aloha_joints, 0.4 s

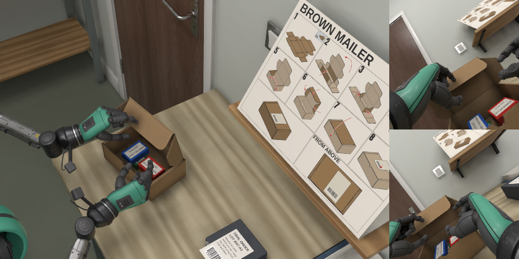R joints -5 26 -21 129 122 29 -38, 506 -117 941, 77 63 -12, 63 -70 33, 29, tips 15 16 124, 15 78 126, 6 43 75, -10 40 66, -22 39 60. L joints 57 41 -75 118 -42 -52 94, 563 -2 953, 81 -30 -50, -47 17 -87, 27, tips 15 -16 124, 16 -73 125, 6 -44 74, -10 -40 67, -22 -39 60. Torso joints 211. Base. Camera 33 -894 2083, 44 51 -74, 75 -66 -1
[0.988, 0.721, -1.312, 2.059, -0.742, -0.912, 1.641, 0.28, 0.015, -0.016, 0.124, 0.016, -0.073, 0.125, 0.006, -0.044, 0.074, -0.010, -0.040, 0.067, -0.022, -0.039, 0.060, -0.090, 0.461, -0.368, 2.256, 2.128, 0.508, -0.665, 0.31, 0.015, 0.016, 0.124, 0.015, 0.078, 0.126, 0.006, 0.043, 0.075, -0.010, 0.040, 0.066, -0.022, 0.039, 0.060, 0.211, 0.000, 0.000, 0.000]

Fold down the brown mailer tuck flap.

[0.976, 0.708, -1.306, 2.021, -0.769, -0.888, 1.665, 0.27, 0.015, -0.016, 0.124, 0.015, -0.071, 0.125, 0.006, -0.044, 0.074, -0.010, -0.040, 0.066, -0.021, -0.039, 0.060, -0.103, 0.463, -0.357, 2.262, 2.117, 0.499, -0.652, 0.30, 0.015, 0.016, 0.124, 0.015, 0.078, 0.126, 0.006, 0.043, 0.075, -0.010, 0.040, 0.065, -0.021, 0.038, 0.060, 0.211, 0.000, 0.000, 0.000]
